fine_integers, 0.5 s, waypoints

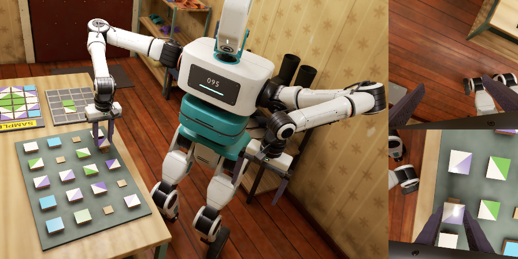R 358 -325 54, 0 0 -100, 87 -50 0, 45. L 374 304 215, 0 0 -100, 0 -100 0, 128. Base. Camera 1168 379 971, -74 -30 -60, -49 86 17
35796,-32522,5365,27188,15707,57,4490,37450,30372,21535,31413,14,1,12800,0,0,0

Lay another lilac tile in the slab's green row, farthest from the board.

28131,-49525,7103,27440,15351,4,3505,37424,30341,21563,31417,16,10,12800,-1,3,3
